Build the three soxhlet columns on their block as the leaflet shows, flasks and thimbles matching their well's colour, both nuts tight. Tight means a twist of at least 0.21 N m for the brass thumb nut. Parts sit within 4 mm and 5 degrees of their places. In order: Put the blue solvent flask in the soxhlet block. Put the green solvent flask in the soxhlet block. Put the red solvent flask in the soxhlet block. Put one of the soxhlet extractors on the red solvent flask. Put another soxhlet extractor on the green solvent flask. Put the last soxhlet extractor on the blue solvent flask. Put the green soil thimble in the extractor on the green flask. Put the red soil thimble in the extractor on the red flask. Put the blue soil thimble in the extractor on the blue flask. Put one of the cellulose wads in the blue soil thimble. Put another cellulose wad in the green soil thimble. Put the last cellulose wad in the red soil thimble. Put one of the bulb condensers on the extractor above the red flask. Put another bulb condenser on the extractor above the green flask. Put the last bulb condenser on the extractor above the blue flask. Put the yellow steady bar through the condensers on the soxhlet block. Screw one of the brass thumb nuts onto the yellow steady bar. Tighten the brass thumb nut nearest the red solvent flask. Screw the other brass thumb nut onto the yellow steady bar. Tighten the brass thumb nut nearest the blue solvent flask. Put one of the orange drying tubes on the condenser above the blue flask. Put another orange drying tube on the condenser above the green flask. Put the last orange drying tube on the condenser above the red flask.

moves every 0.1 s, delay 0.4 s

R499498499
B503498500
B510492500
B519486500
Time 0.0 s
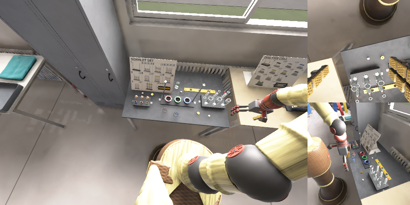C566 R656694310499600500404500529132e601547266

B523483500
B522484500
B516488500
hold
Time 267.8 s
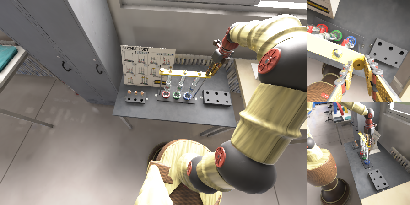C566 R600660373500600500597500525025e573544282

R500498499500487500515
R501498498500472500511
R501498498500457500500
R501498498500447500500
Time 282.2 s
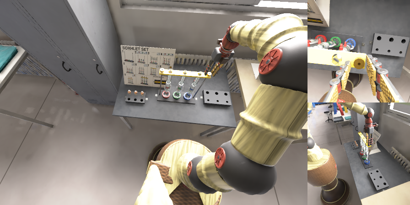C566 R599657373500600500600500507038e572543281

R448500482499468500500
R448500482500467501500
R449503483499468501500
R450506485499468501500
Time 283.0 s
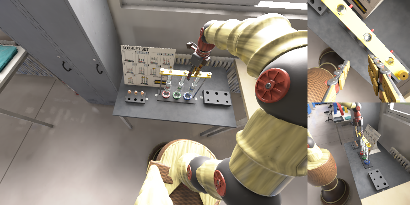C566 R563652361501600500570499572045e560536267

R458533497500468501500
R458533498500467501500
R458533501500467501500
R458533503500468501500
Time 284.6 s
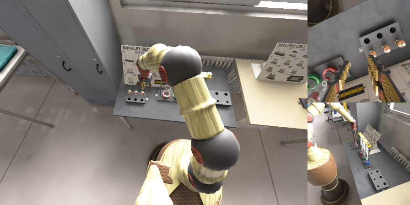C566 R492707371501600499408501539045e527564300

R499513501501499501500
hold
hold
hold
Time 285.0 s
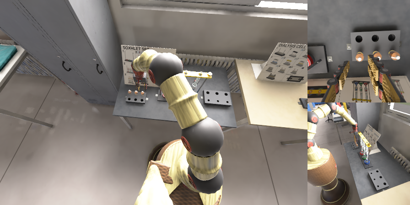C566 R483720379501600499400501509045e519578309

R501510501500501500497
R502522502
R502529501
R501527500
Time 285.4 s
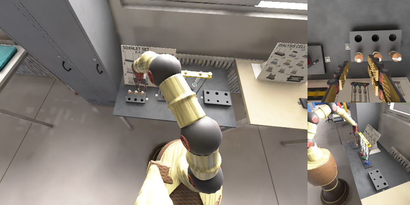C566 R483723379500600499400500509045e518581310

R500522499
R500515498
R501508498
R501501499
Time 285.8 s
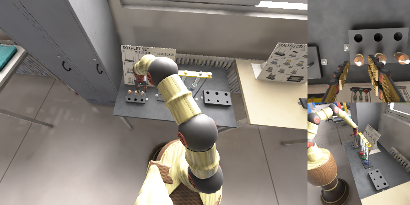C566 R483733380500600499400501510045e517587313

hold
R501498499501500500483
hold
R500498499
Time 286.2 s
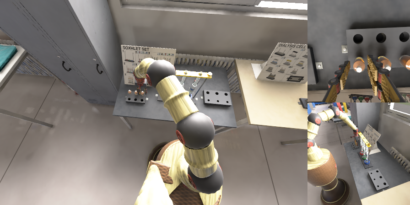C566 R483739380500600499400500510042e516592316

hold
hold
hold
hold
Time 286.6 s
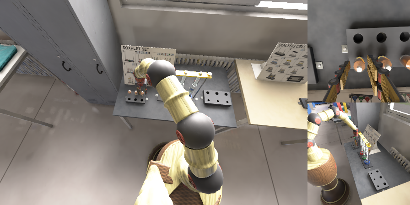C566 R483739380500600500400500510040e516592315

hold
R501498499500500500496
R501496499
R501485498
R503472497
R509461491
R516457484
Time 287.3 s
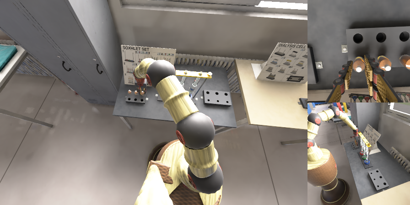C566 R483739380500600500400500510028e516592316

R522457478
R526460475499500500500
R529462475
R531462477
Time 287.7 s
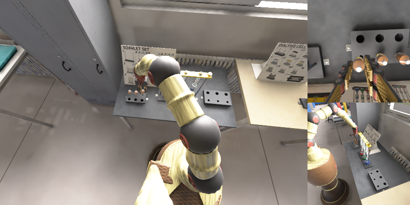C566 R486727377500600501400500510028e519584312

R533462479
R534462481
R535462483
R536462486
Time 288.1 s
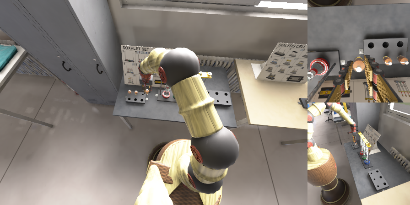C566 R496710368499600501400499510028e527567302

R537461489
R537461491
R538462494
R538462497
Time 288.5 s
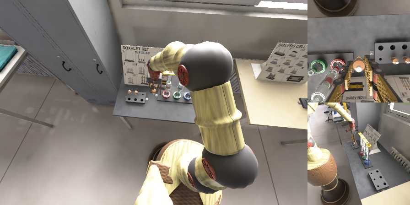C566 R511695361499600501400499510028e536554290

R539461500
R539462501
R539462503
R538462505
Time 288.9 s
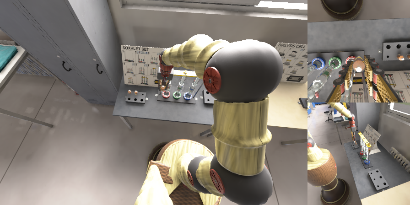C566 R526679358499600500400499510028e546544279

R538461508
R538462509
R539464511
R541467512
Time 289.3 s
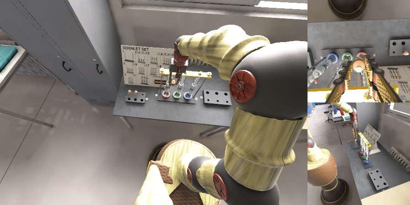C566 R542663359499600500400499510028e553539271

R544472514
R546477516
R545480517
R542484516
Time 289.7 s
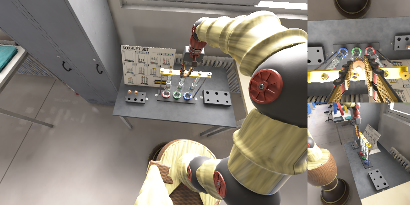C566 R558648364499600500400499510028e558536268

R535495513
R526508509
R515515504
R506515501
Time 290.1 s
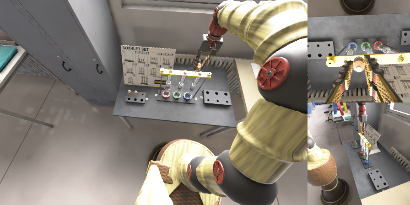C566 R577639371499600500400499510028e563536271

R501509499
hold
hold
R501498498
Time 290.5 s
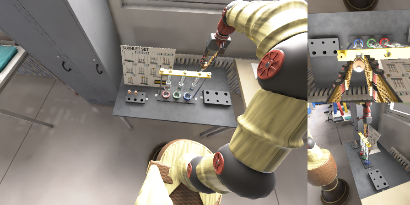C566 R586643375499600499400499510028e567539277

hold
hold
hold
R500500498
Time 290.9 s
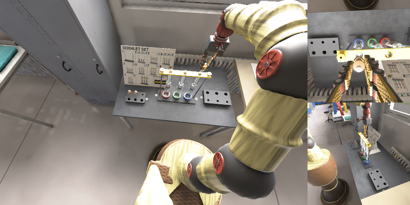C566 R586644375500600500400500510028e567539277

R500501498
R500503498
R501504499
R501504499
R501503499
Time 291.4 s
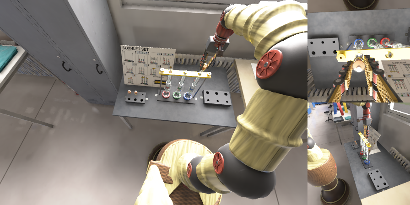C566 R586645375500600500400500510028e567540277

R501503498
R501503498
R501503498
R500504498
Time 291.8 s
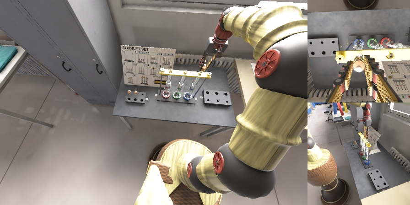C566 R586647375500600500400500510028e567540278

R500504499
R501503499
R501503499
R501503498
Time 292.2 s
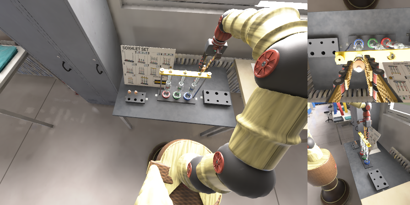C566 R586649375500600500400500510028e567540279

R501498498
hold
hold
hold
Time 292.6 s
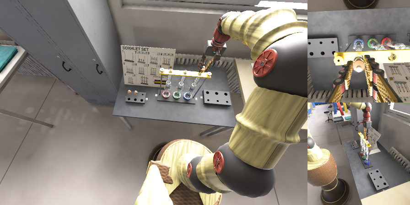C566 R586651375500600500400500510028e567541279

hold
hold
R500498498500500500515
R500498499500500500512
R501499499
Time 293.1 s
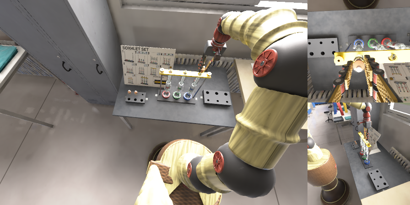C566 R586651375500600500400500510028e567541279

hold
hold
hold
hold
hold
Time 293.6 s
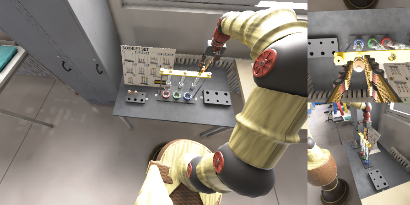C566 R586651375500600500400500510029e567541280

hold
R501496498
R500485498
R499473498
R493467496
R485470493500500500505
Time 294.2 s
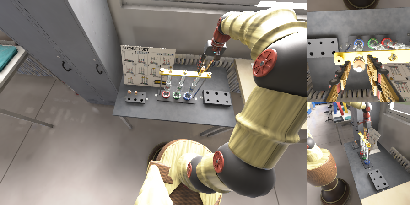C566 R586651375500600500400500510040e567541280

R471480489
R459493486
R453504486
R452512487
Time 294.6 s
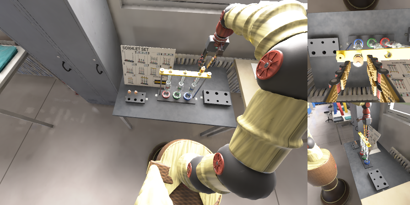C566 R585642375500600500400500510040e566539276

R454519489
R456523491
R457526492
R456526494
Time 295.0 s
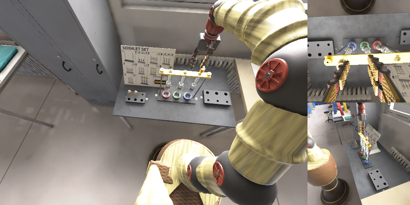C566 R569639370500600500400500510045e561536270

R456527495
R457528497
R459530499
R460532500
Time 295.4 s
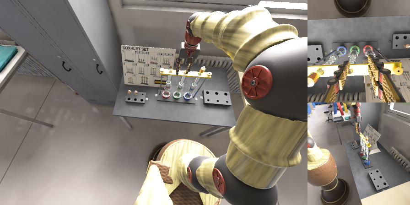C566 R549649367501600500400501510045e555537270

R461532501
R461532503
R461533504
R461533505
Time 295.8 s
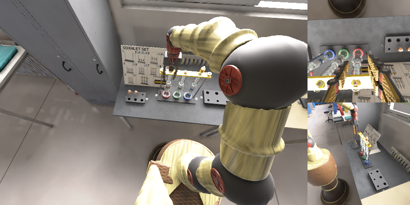C566 R530661366501600499400501510045e549540276

R461532507
R461532509
R461533509
R462533510
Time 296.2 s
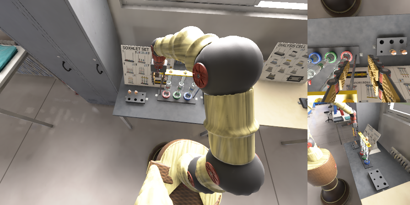C566 R513676367501600499400501510045e541547285

R463532512
R463532513
R463532514
R464532515
